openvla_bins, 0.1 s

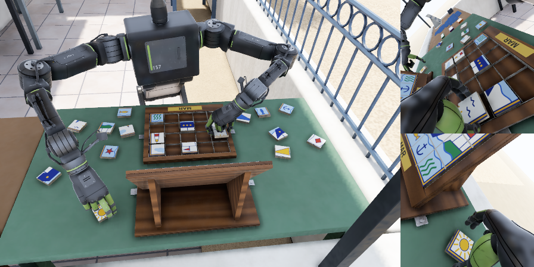R -298 213 859, -2 71 70, 68 53 -51, 79, tips 15 0 124, 24 94 125, 6 94 125, -10 41 66, -21 40 59. L 78 -13 1097, -3 71 70, 99 -9 14, 51, tips 15 -12 124, 23 -78 125, 6 -78 125, -10 -43 56, -22 -42 51. Base. Camera 793, 3 -72 -70

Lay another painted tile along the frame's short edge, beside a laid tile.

128 131 127 128 131 131 208 128 128 128 128 128 128 128 128 128 128 128 128 128 128 128 127 128 129 127 129 130 96 128 128 128 128 128 128 128 128 128 128 128 128 128 128 128 128 128 128
